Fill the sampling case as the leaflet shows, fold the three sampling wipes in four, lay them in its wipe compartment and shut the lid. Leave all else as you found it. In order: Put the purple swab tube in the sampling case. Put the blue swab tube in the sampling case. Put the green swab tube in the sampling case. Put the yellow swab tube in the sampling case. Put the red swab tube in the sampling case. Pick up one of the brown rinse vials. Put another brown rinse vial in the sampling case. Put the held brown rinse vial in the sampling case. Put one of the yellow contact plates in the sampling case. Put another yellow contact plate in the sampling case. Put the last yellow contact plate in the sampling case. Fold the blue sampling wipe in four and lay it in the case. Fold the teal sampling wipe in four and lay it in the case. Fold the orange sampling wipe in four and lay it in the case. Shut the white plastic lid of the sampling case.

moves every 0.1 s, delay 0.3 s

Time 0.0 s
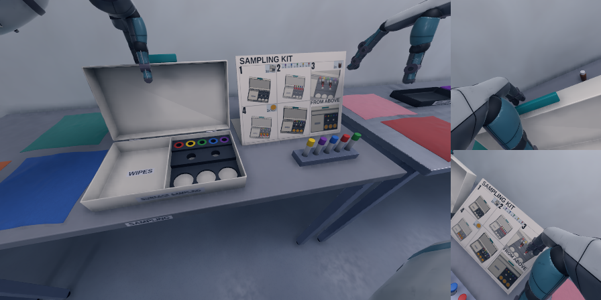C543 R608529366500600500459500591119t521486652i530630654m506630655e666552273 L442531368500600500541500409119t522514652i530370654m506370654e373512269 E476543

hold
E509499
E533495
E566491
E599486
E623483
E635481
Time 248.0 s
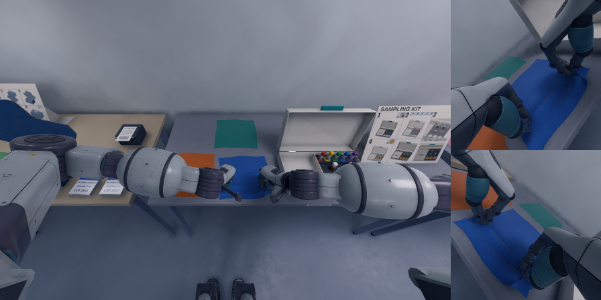C550 R546662329500600500466500594000t519560649i530568654m506566653e658567269 L501662329499600499466499406000t520449654i527438655m505441654e378583311 E500550

R500500500
Rt505512495i500487495m501497498 Lt504474489i501517493m502505496
Rt503494501i500501499m500508501 Lt502494496i501500498m501490499
Rt502473504i500515500m500521502 Lt502516500i502482502m501476501
Rt503472505i500522501m500518502 Lt502522501i502475500m500471502
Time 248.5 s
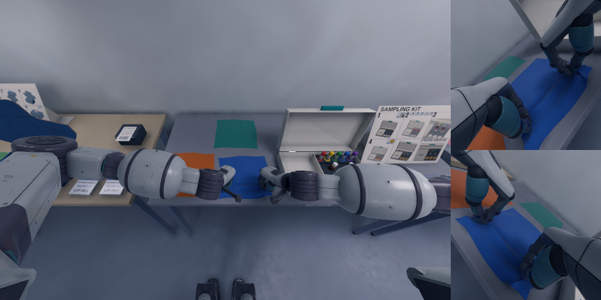C550 R546662329500600500466500594000t519560649i530568654m506566653e658568269 L501662329499600499465499406000t520449654i527438655m505441654e378583311 E500550

Rt501472504i500520502m500517501 Lt502526501m500478501
Rt500485501i500511501 Lt500515500i501486499
hold
hold
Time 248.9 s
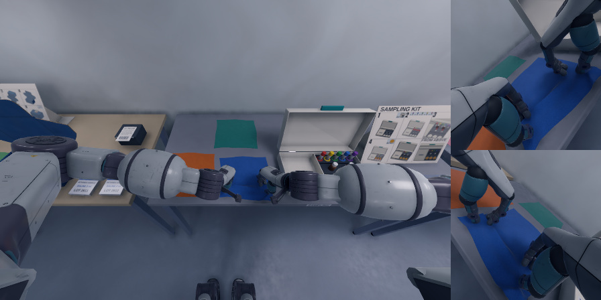C550 R546662329500600500466500594032t522534653i530587655m506585655e658568269 L501662329499600499465499406033t522468654i529416655m505413655e378583311 E500550

hold
hold
hold
hold
R500497500 L500497500
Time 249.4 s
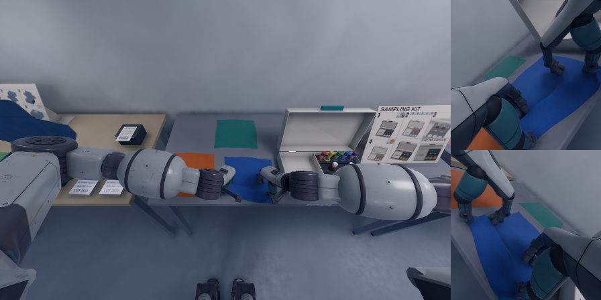C550 R546662329500600500466500594044t521526653i530590655m506590655e658568269 L501662329499600499465499406044t522475653i530410655m505410654e378583311 E500550

R500492500 L500492500
R500485501 L500485501
R500481504499500500500 L500481503
R500484514 L499483513e497486504
R501489526 L498488525500500499500e497484505
R500495533 L498494533e498486504
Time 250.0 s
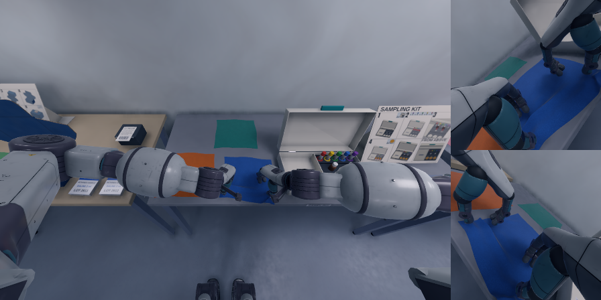C550 R546657329500600500466500594044t521526653i530590655m506590655e659565268 L501658329499600499465499406044t522475653i530410655m505410654e377581312 E500550

R500499536 L498498536e500490504
R500499536 L498499536e501491504
R501500535 L498500535500500500500e502493504
R500500534 L498499535e503493504
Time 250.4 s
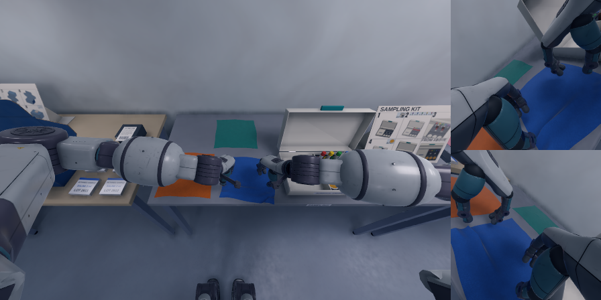C550 R546653340500600499466501594044t521526653i530590655m506590655e656563274 L500653340500600499465499406044t522475653i530410655m505410654e377575314 E500550

R500500534 L498499534e503494504
R500500530 L498500530e503495504
R501500524 L498501525e503496503
R501499517 L499500517
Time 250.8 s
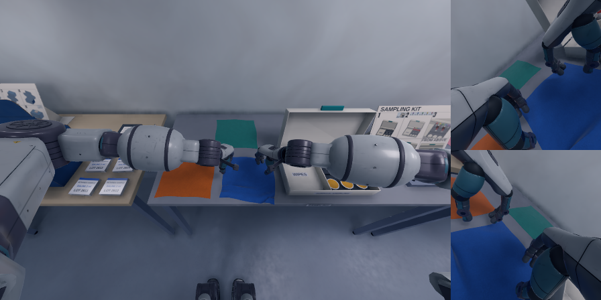C550 R546653356500600499466501594044t521526653i530590655m506590655e652563282 L499653356499600499465499406044t522475653i530410655m505410654e378572316 E500550

R501499510 L499499509
L500500503
hold
R499500500
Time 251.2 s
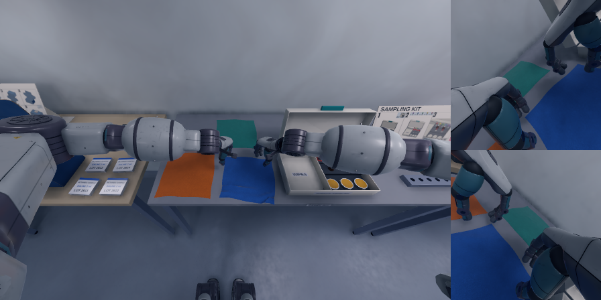C550 R546653365500600499466501594044t521526653i530590655m506590655e650563285 L499654366500600499466499406044t522475653i530410655m505410654e379570317 E500550

hold
hold
hold
R502501499 L500501500
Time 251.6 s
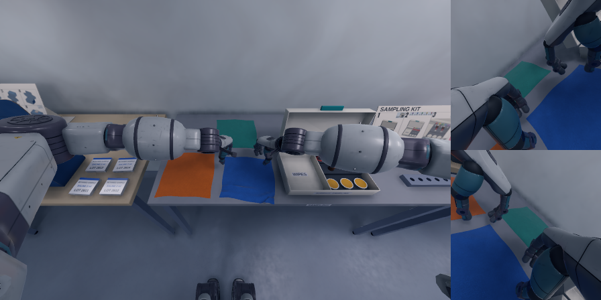C550 R546653366500600499466500594044t521526653i530590655m506590655e650563285 L499653366500600499466499406044t522475653i530410655m505410654e379571317 E500550

R503502499500501499500 L502502499
R506504497500503499500 L504504499
R508505496501504500500 L505506500
R511507495501504500500 L507508500
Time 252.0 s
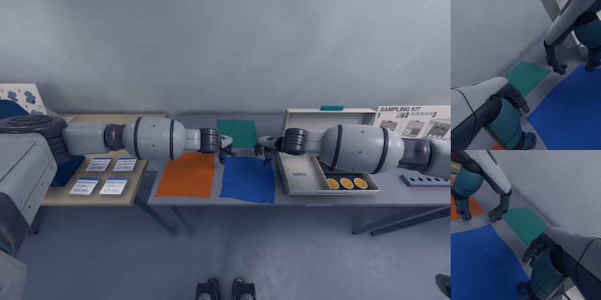C550 R547654366500600499467501594044t521526653i530590655m506590655e650563285 L499654366500600499466499406044t522475653i530410655m505410654e380571317 E500550

R513509495501505500500 L508509499501500500500
R513509494501506500500 L508510499
R512509494500505500500e504501493 L507510499
R509509496500504500500e503501496 L505510499
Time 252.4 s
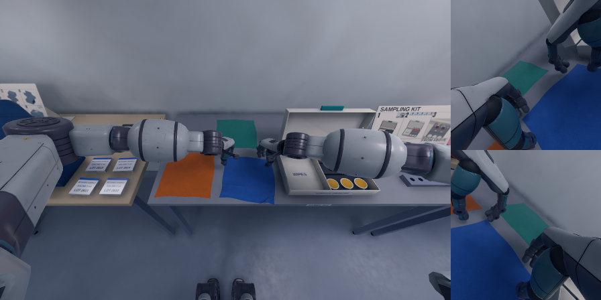C550 R551657364500600501473500596044t521526653i530590655m506590655e652565281 L502657366500600500466500406044t522475653i530410655m505410654e382574318 E500550

R506509498e501503497 L502509500e503504501
R503508499e500503498 L500507500e501502500
R501504501501501500500e499501500 L500502501e500500499
Re499502501 Le500501499
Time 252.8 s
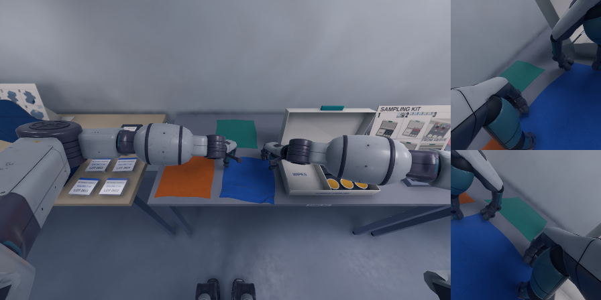C550 R555661361500600501479499598044t521526653i530590655m506590655e653565279 L504661365500600500465500406044t522475653i530410655m505410654e385577318 E500550

hold
hold
hold
R500501500 L500502500
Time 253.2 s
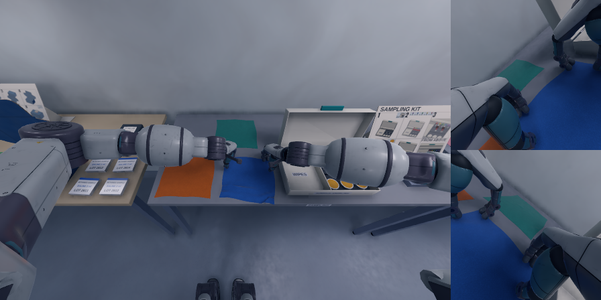C550 R556662362500600501480499598044t521526653i530590655m506590655e653566279 L504662365500600500465500406044t522475653i530410655m505410654e385577318 E500550

R500503500 L500503500
R500504500 L500504500
R500503500 L500503500
L500503500
L500504500
R500504500
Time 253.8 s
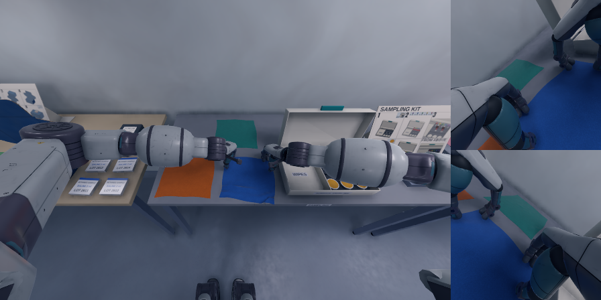C550 R556663362500600501480499598044t521526653i530590655m506590655e653566279 L504663366500600500466500406044t521475653i530410655m505410654e385578318 E500550

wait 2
Rt501499500
hold
L500504500501500500500
Rt502499501
Ri500499500
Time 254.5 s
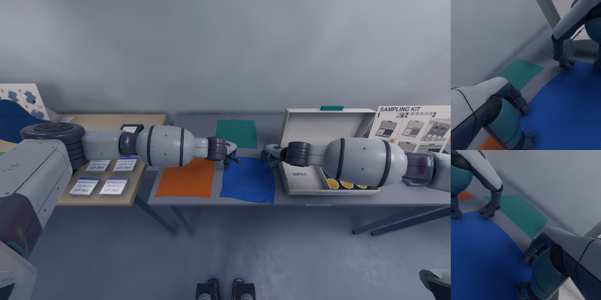C550 R556663362500600501480499598044t521526653i530590655m506590655e653567280 L504663366500600500466500406044t521474653i530410655m505410654e385578319 E500550

R501503500t501501501i500497500m500498500 Lt500498500i500502500m500501500
Rt501504500i500494500m500495500 L499503501t500495500i500505500m500505500
R500503500t500505500i500494500m500495500
Rt500505500i500494500m500495500 Li500505500m500505500
Rt500505500i500494500m500495500 L500503501t500496500i500505500m500505500
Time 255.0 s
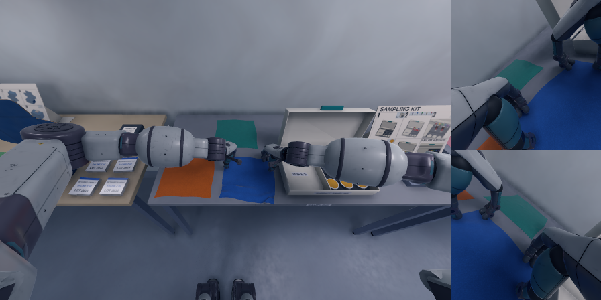C550 R556663362500600501480499598042t521527653i530589655m506589655e653566279 L504663366500600500466500406043t521474653i530410655m505411654e385578319 E500550

Rt501505500i500494500m500495500 Li500505500
Rt501505500i500494500m500495500 Lt501496500i500506500m500505500
Rt501505500i500494500m500494500 Lt501495500i500506500m500505500
Rt500505500i500494500m500494500 Li500506500
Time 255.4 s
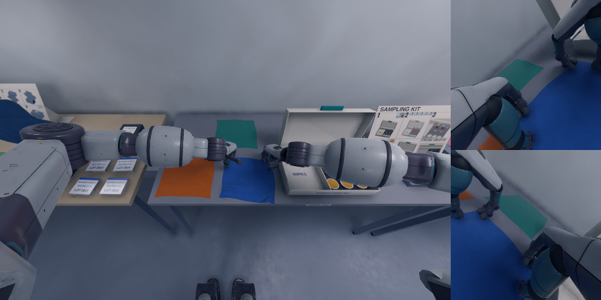C550 R556662362500600501480499598031t521531653i530581655m506583655e653566279 L504663366500600500466500406033t521471653i530417655m506417654e385578319 E500550

Rt500505500i500493500m500494500 Lt500495500i500506500m500505500
Rt500506500i500493500m500494500 Lt500495500i500506500m500505500
Rt500506500i500493500m500494500 Lt500495500i500506500m500505500
Rt500506500i500492499m500494500 Lt500495500i500507500m500505500
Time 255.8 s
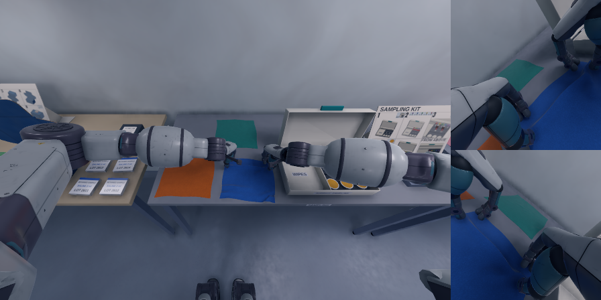C550 R556662362500600501480499598019t521536654i530575655m506576655e653567279 L504663366500600500466500406024t521467653i530423655m506423654e385578319 E500550

Rt500506500i500492499m500494500 Lt500494500i500507499m500505500
Rt500506500i500492499m500494500 L499504500t500494500i500507499m500505500
Rt500506499m500494499 Lt500494500i500506500m500505500
R501504501t500506499m500494499 Lt500493500i500505500m500505500
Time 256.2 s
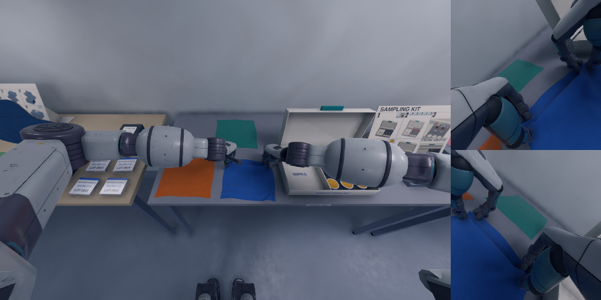C550 R555662362500600502480499598004t521543654i530566655m506569655e653567279 L505663366500600501465501406013t521463653i530430655m506429654e385578318 E500550

Rt500503499i499497499m500499499 Lt500493499i500505499m500505500
Rt501514496i499491497m500497498 Lt500492499m500505500
Rt503525491i498484493m501493496 L500503501t500492499m500504500
R501503501t504532487i498478490m501490495
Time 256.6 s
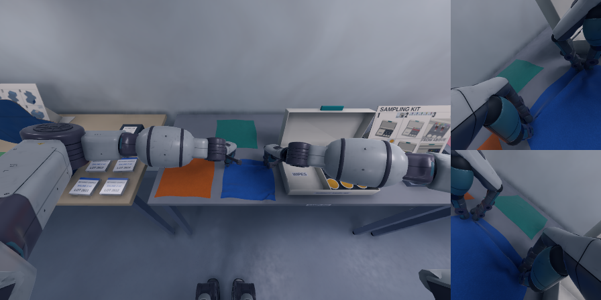C550 R556662362500600501480499598000t521545654i531562655m506562655e653567279 L504663366500600500466500406001t521458654i530437655m506435655e385578319 E500550

L500504501t500493499
R501503501 Lt501491497i500503499m501504498
Lt502481493i499511496m501507496
Lt503472488i499518492m501510494
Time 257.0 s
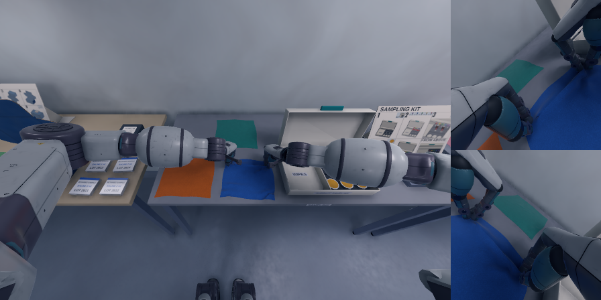C550 R556663362500600501480499598000t520546653i529563655m506562654e653567279 L504663366500600501466501406000t521454654i530439654m505438655e385578318 E500550

R501504501 Lt504470487i498520491m501510495
Lt504471488
hold
hold
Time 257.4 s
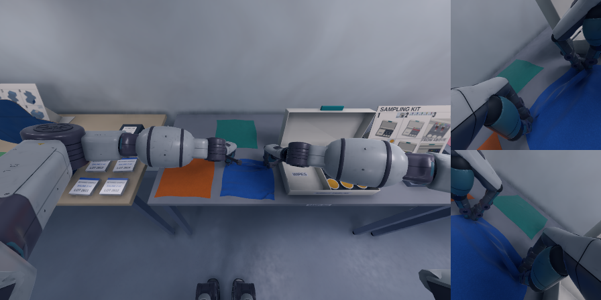C550 R556663362500600501480499598000t520546653i531561655m506562654e653567279 L505663366500600501466501406000t520450653i528439654m506440654e385578318 E500550

hold
L500504500
R500503500
hold
R501504500
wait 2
R501503501
hold
